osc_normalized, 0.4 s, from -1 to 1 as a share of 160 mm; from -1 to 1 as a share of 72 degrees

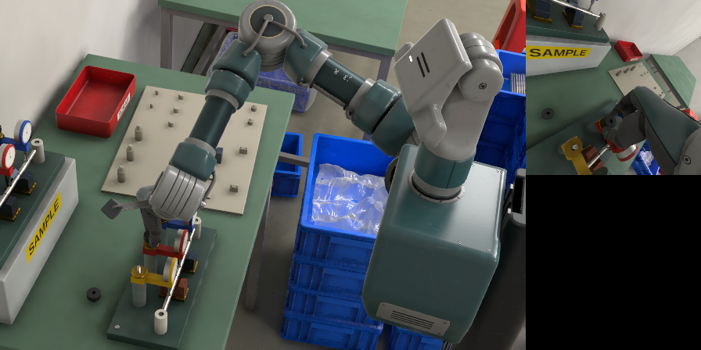R 502 -37 129, 0 0 -100, 61 -79 0, 11, tips 17 28 124, 15 64 126, 7 45 63, -10 43 56, -22 41 51. Base. Camera 116 884 1183, 16 -73 -67, -95 -29 10

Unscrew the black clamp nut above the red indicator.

[0.008, 0.003, 0.002, -0.002, 0.003, 0.657, 1.00, 0.000, 0.000, 0.000, 0.000, 0.000, 0.000, 0.000, 0.000, 0.000, 0.000, 0.000, 0.000, 0.000, 0.000, 0.000, 0.000, 0.000, 0.000]
